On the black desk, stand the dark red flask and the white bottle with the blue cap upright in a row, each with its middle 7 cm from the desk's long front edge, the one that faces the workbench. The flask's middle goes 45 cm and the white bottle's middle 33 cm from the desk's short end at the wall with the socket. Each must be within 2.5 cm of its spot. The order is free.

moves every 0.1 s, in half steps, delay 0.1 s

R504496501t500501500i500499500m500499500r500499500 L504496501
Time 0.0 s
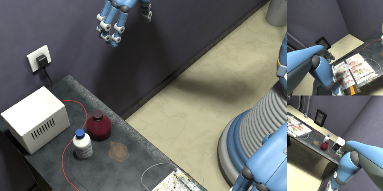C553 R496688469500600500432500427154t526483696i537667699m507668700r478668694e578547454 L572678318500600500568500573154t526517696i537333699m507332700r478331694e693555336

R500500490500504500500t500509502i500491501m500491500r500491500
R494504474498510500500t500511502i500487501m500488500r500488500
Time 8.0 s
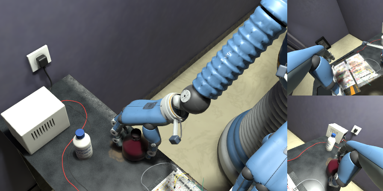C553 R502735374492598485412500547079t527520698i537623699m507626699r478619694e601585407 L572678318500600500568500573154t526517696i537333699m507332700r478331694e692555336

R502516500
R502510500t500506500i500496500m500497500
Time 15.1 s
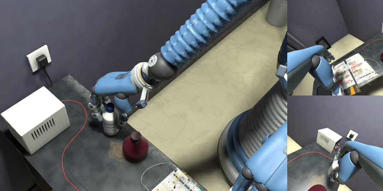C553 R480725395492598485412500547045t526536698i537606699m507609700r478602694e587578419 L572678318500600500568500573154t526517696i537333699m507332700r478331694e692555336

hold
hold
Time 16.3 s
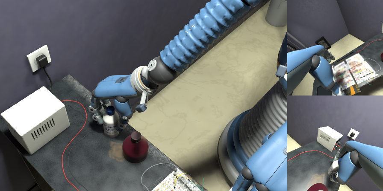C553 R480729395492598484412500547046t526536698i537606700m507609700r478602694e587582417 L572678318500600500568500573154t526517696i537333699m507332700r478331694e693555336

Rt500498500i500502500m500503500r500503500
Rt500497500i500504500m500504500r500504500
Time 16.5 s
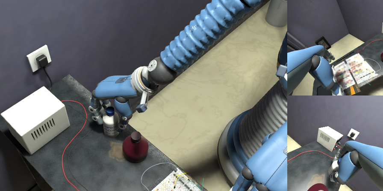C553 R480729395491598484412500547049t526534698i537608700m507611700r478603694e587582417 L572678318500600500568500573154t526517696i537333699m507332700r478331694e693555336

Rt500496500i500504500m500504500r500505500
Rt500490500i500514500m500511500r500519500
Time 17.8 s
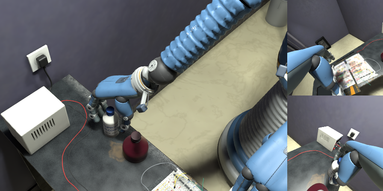C553 R481729395491598484412500547071t527527698i537623700m507623700r478624694e587582417 L572678318500600500568500573154t526517696i537333699m507332700r478331694e692555336

R504460501t500491500i500509500m500509500r500509500
R502430500e484456533
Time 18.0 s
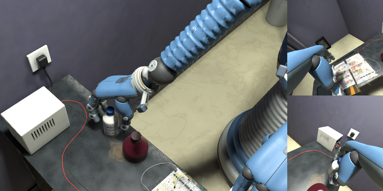C553 R481728395491598484412500547078t527523698i537627700m507627700r478628694e588580417 L572678318500600500568500573154t526517696i537333699m507332700r478331694e692555336

R504410501
R507392506
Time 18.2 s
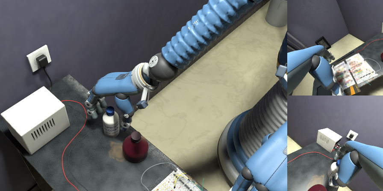C553 R481722395491598484412499547087t527518698i537631700m507632700r478633694e588574420 L572678318500600500568500573154t526517696i537333699m507332700r478331694e693555336

R514386510
R528394527
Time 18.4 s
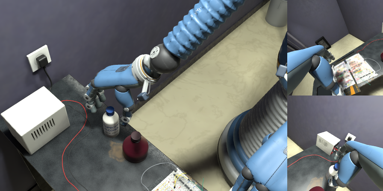C553 R481712395490598484412499547088t527518698i537632700m507632700r478633694e590565424 L572678318500600500568500573154t526517696i537333699m507332700r478331694e693555336

R541410541e515424547
R550434549e520440536
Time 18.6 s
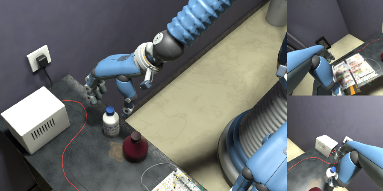C553 R483702398490598484412499547088t527518698i537632700m507632700r478633694e594557427 L572678318500600500568500573154t526517696i537333699m507332700r478331694e692555336

R550454549
R545474544
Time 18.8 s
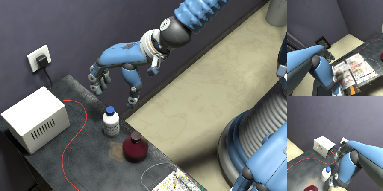C553 R488696403490598484412499547088t527518698i537632700m507632700r478633694e599552429 L572678318500600500568500573154t526517696i537333699m507332700r478331694e692555336

R537484536
R523490522
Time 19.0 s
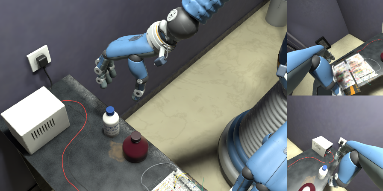C553 R492694407490598483412499547088t527518698i537632700m507632700r478633694e602549429 L572678318500600500568500573154t526517696i537333699m507332700r478331694e692555336

hold
hold
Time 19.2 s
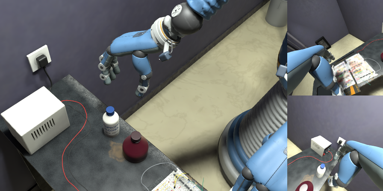C553 R493694408491598484412499547088t527518698i537632700m507632700r478633694e603549429 L572678318500600500568500573154t526517696i537333699m507332700r478331694e692555336

hold
hold
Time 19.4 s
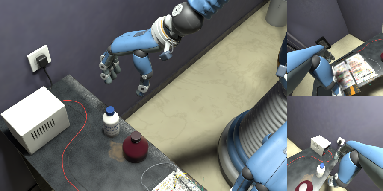C553 R493694409491598484412500547088t527518698i537632700m507632700r478633694e602548430 L572678318500600500568500573154t526517696i537333699m507332700r478331694e692555336

hold
hold
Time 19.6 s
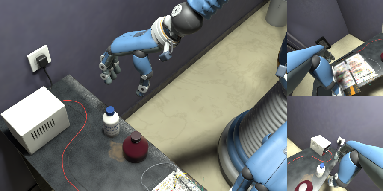C553 R493694409491598484412500547088t527518698i537632700m507632700r478633694e602548430 L572678318500600500568500573154t526517696i537333699m507332700r478331694e692555336

hold
hold
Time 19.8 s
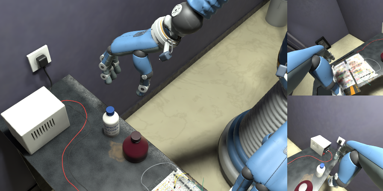C553 R493694409491598484412500547088t527518698i537632700m507632700r478633694e602548430 L572678318500600500568500573154t526517696i537333699m507332700r478331694e692555336

hold
hold
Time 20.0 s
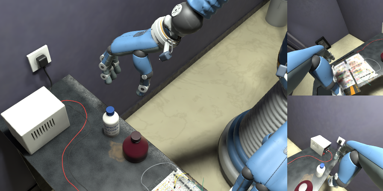C553 R493694409491598484412500547088t527518698i537632700m507632700r478633694e602548430 L572678318500600500568500573154t526517696i537333699m507332700r478331694e692555336

hold
hold
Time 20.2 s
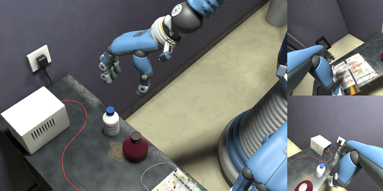C553 R493694408491598484412500547088t527518698i537632700m507632700r478633694e602548430 L572678318500600500568500573154t526517696i537333699m507332700r478331694e692555336

hold
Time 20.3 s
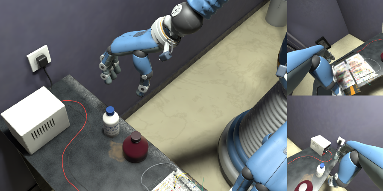C553 R493694409491598484412500547088t527518698i537632700m507632700r478633694e602548430 L572678318500600500568500573154t526517696i537333699m507332700r478331694e692555336

hold
hold
hold
hold
R504496501
done
